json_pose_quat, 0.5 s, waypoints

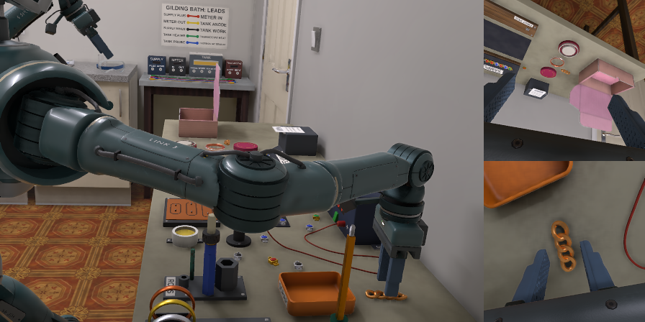R 507 -516 31, -1 -1 -100, 61 79 -1, 37. L 391 444 318, 59 -10 -80, 21 98 3, 110. Base. Camera -140 -920 454, 59 75 -30, 80 -60 6
{"right": {"position": [0.507, -0.516, 0.031], "rotation": [0.003, -0.323, -0.946, 0.006], "gripper": 0.037}, "left": {"position": [0.391, 0.444, 0.318], "rotation": [0.314, 0.103, 0.944, -0.018], "gripper": 0.110}, "base": [0.000, 0.000, 0.000]}

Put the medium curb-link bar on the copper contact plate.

{"right": {"position": [0.508, -0.516, 0.011], "rotation": [0.002, -0.323, -0.946, 0.006], "gripper": 0.033}}
